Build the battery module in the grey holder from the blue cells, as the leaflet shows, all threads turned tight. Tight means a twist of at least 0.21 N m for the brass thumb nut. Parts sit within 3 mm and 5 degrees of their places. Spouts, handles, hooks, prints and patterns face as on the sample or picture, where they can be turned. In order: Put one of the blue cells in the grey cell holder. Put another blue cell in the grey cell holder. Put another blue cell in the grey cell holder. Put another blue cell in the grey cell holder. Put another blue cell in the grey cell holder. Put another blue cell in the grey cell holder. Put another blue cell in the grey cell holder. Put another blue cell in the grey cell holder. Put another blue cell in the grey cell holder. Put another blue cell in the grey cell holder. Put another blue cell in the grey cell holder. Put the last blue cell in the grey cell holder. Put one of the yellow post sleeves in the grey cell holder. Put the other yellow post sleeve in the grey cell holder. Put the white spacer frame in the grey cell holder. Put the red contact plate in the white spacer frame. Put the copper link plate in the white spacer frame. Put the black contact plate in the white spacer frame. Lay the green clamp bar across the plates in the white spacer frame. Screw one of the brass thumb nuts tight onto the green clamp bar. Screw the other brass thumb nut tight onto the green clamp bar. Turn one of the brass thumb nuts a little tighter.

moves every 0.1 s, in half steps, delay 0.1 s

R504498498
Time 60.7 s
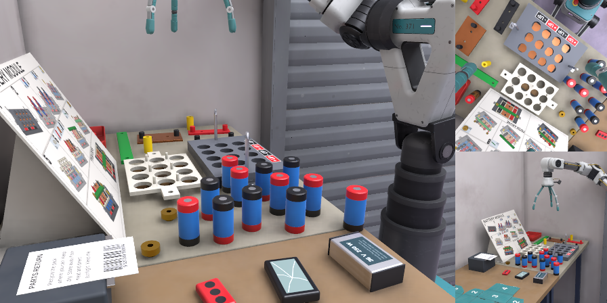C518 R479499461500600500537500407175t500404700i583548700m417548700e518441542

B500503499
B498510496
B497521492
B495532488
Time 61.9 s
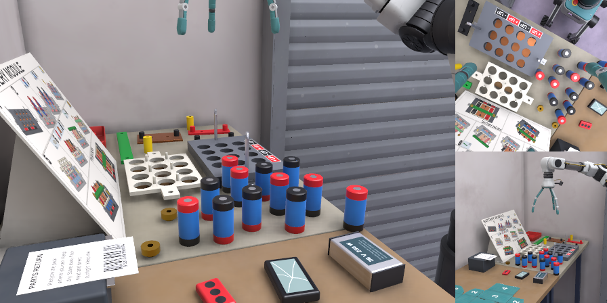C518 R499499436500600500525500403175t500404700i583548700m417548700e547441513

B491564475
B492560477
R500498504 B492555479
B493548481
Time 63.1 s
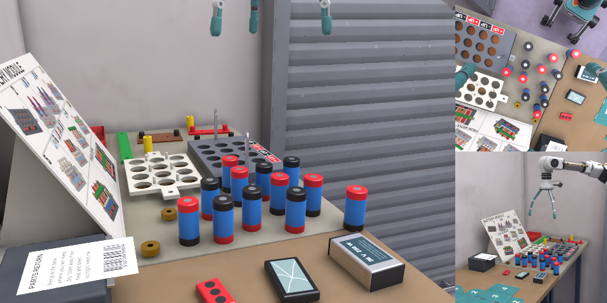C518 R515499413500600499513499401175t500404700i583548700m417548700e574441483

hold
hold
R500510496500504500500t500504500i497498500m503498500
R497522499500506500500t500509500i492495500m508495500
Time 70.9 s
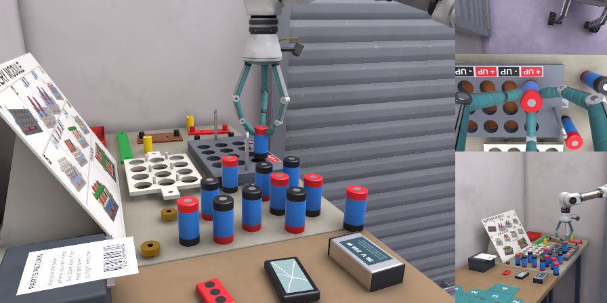C518 R518553456500600500478500402025t500481698i517510698m484510698e585467519

R498500496
R501504497
R502510499
R502518499
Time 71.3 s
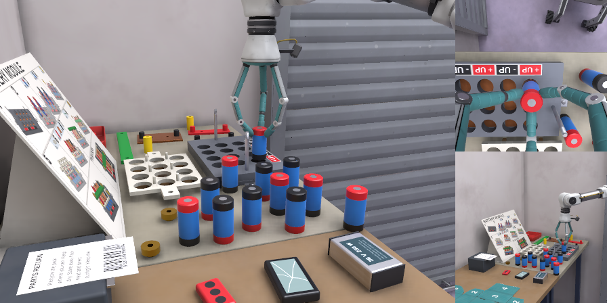C518 R517554456500600497479497402025t500481698i517510698m484510698e585468519

R502522499
R502522499
R502516499
R504508498
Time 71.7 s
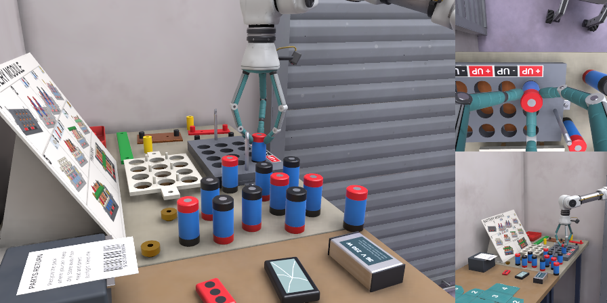C518 R517558456500600497478497402025t500481698i517510698m484510698e584469519

R503502496
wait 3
Rt500510497i484490494m516491494
R502496499t500499500i500500501m500500501
Ri501500500m499500500
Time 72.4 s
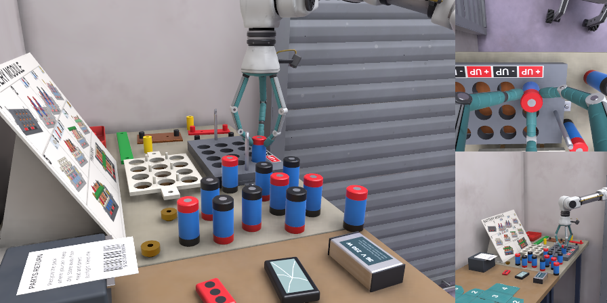C518 R517559456499600497478497402026t500481698i517510699m484510698e584470519

R502494499t500499500i501501500m499501500
R504486498t500499500i501501499m499501499e502494499
R502472495t500501500i499500500m501500500e504488498
R497450486501494502500t500498500i502501500m498501500e499478489
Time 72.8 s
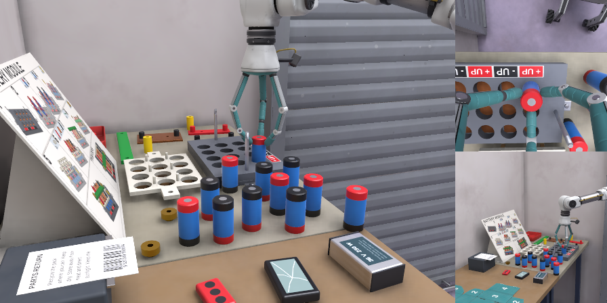C518 R517558456500600497478497402031t500478698i519511699m481511699e584470519

R488434472501488502500e488472477
R470434446503476501500m497501500
R453446418502466499500t500498500i502501500m497501500
R442474397504456498500t500498501i502501500
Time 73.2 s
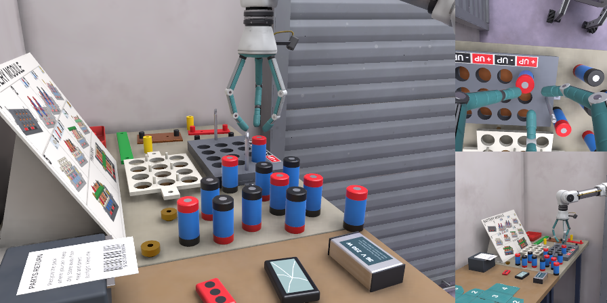C518 R514548451499600498487498401035t500477698i521512699m479512699e583465516

R438500390504452498500t500497501e419492396
R447524401503456501500e430504408
R456538419501466502500
R474540450501478502500
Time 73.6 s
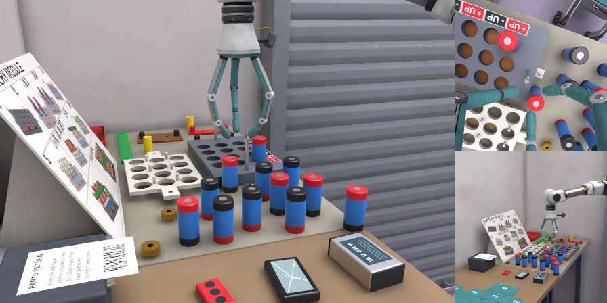C518 R504548434501600500513500401039t500474699i523513699m478513699e570462499

R487536475m499501500
R497522490
hold
hold
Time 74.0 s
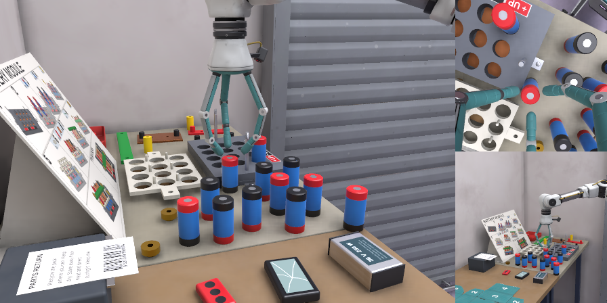C518 R501554429500600500520500402040t500473699i523513699m477514699e565465493

hold
R502498499
hold
R500504500
R500516500500498500500
R498526501
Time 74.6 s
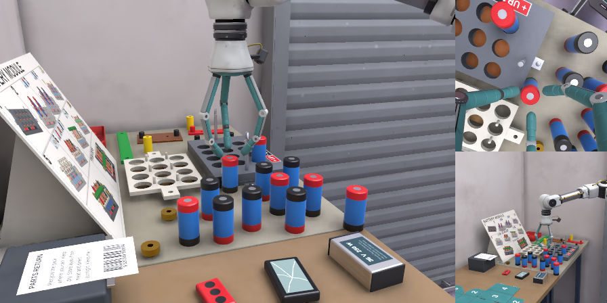C518 R501555429500600500520500402040t500473699i523513699m477514699e565465493

R500532500
R500526500t500504500i496498500m503498500
R504518498
Rt500504500
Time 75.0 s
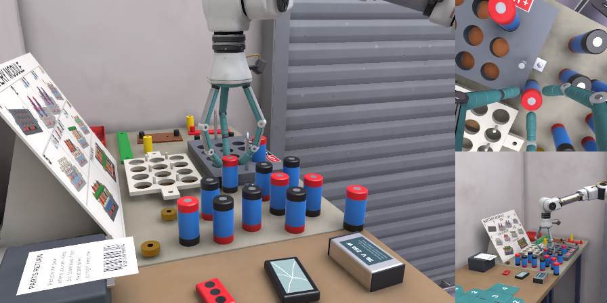C518 R501560429500600500521500402037t500476699i521512699m478513699e564468493

Rt500504500i497498500m503498500
R502498499m503498501
hold
R502490499t500504499i495497499m505497499
R502478499t500513495i482490493m517490493e504490500
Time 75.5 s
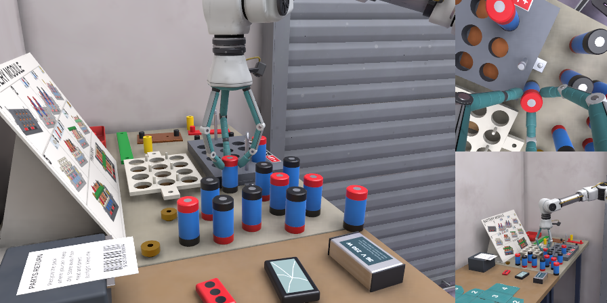C518 R501561429500600500521500402030t500480699i519511699m481511700e564468493

R501454497t500522492i472484488m528484487e507478496
R503422496m526485488
R504392500m527484488
R504368507i473484488e521456501
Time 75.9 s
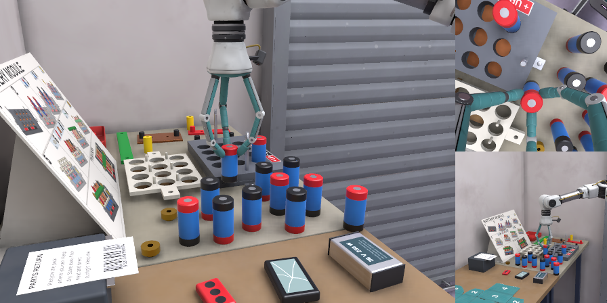C518 R501555429500600500521500402025t500482698i517510699m483511699e565465493

R509370531e527458513
R516388561e539468536
R524426594e548488563
R527464621e554510582
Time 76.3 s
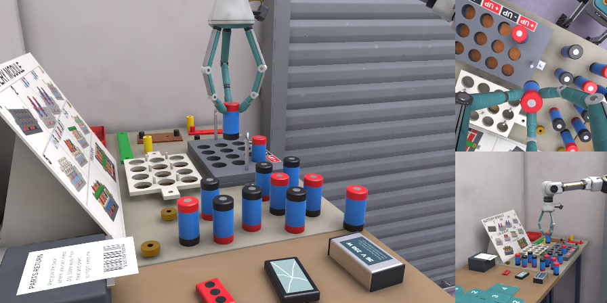C518 R502533436500600500521500402025t500482698i517509699m483511699e570458496

R530496636e559526591
R531514642e561538592
R531532635e560544586
R530550627
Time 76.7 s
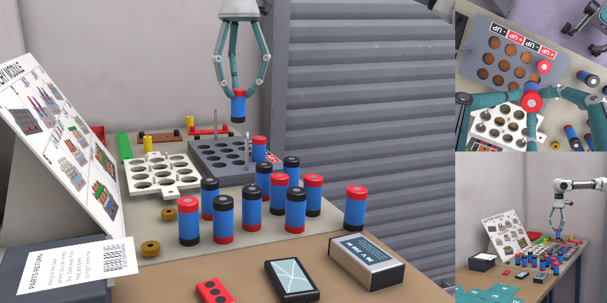C518 R506532458500600499521499402025t500482698i517509699m483511699e580460511

R526570606
R520588578
R512586545
R508568520i472485488m526483488e506530515
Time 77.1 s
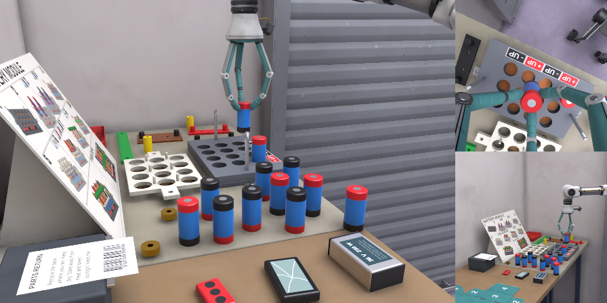C518 R510545476500600499521499402025t500482698i517509699m483511699e588469523

R504542507e504514507
hold
R504506498
hold
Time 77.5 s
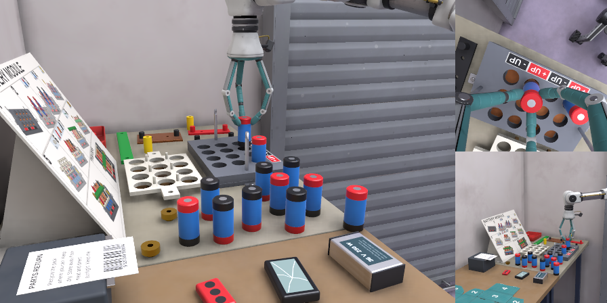C518 R510553478500600500521500402025t500482698i516510699m482510699e589473525

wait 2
R504498498
R504502498
R504506498
R504512498
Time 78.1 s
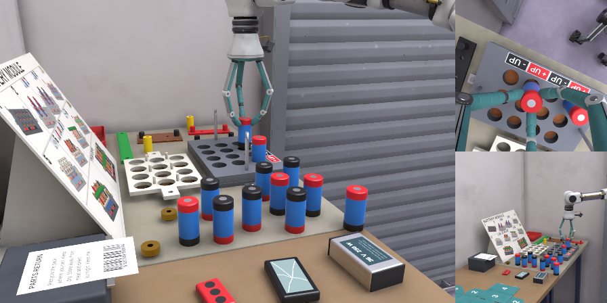C518 R510553478500600500521500402025t500482698i516510699m482510699e589473525

R502516499
R502520499
R502518499
R504516498t500519494i474485489
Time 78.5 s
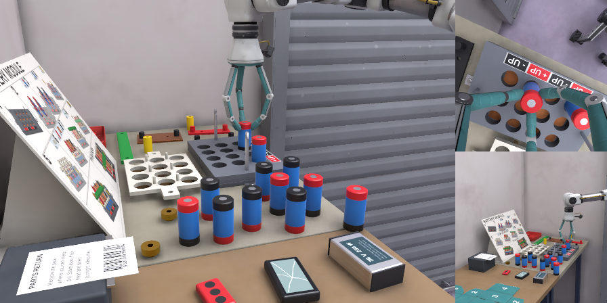C518 R510556478500600500521500402025t500482698i516510699m482510699e589474525

hold
hold
hold
Rt500514495i480489492m520487491
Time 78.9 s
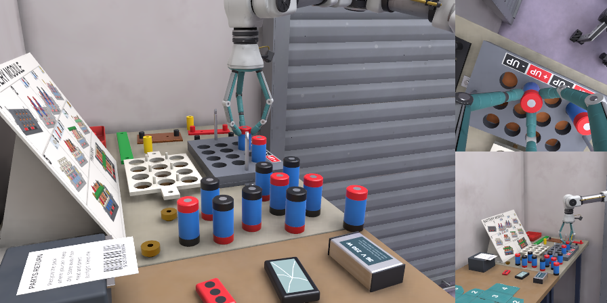C518 R510559478500600500521500402025t500482698i516510699m482510699e589475525

Rt500505499i493496498m507496498
Rt500499500i501500500m499500500
R502494499t500499500i501501500m499501500
R501484497t500498500i502501500m499501500
R502468495t500501500i499500500m501500500
R505438484500502500500t500497500i502501500m498501500
